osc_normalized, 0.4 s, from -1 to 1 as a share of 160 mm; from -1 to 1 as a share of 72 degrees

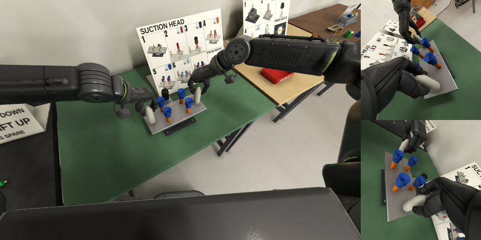R 504 -98 125, -1 2 -100, 32 95 1, 20, tips 13 21 105, 20 54 106, 5 53 105, -8 36 47, -18 35 43. L 419 89 127, 0 0 -100, -65 76 0, 19, tips 13 -20 104, 20 -53 105, 6 -49 105, -8 -36 47, -18 -35 43. Base. Camera 123 -4 510, 54 -4 -84, -7 -100 0

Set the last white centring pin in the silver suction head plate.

[-0.004, -0.004, 0.001, -0.003, -0.003, -0.028, 0.88, -0.003, -0.026, 0.007, 0.001, 0.013, 0.005, 0.001, 0.010, 0.006, 0.000, 0.000, 0.000, 0.000, 0.000, 0.000, -0.004, -0.001, 0.000, 0.000, 0.000, 0.000, 0.90, -0.002, 0.020, 0.006, 0.000, -0.010, 0.003, -0.002, -0.011, 0.008, 0.000, 0.000, 0.000, 0.000, 0.000, 0.000, 0.000, 0.000, 0.000]
